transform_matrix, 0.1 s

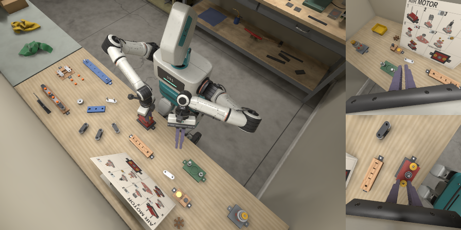R 356 11 108, 0 0 -100, -95 -31 0, 25. L 410 287 223, 47 33 -82, 57 -82 0, 9. Base. Camera 700 456 1151, -38 -29 -88, -65 76 3
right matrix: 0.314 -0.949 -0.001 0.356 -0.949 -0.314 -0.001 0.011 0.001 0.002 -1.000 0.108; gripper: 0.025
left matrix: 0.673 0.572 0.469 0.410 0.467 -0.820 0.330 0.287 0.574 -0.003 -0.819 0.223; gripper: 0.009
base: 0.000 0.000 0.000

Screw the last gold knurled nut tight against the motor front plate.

right matrix: 0.232 -0.973 -0.002 0.357 -0.973 -0.231 -0.001 0.011 0.001 0.002 -1.000 0.108; gripper: 0.029
left matrix: 0.673 0.572 0.469 0.411 0.467 -0.820 0.329 0.287 0.573 -0.003 -0.819 0.223; gripper: 0.010
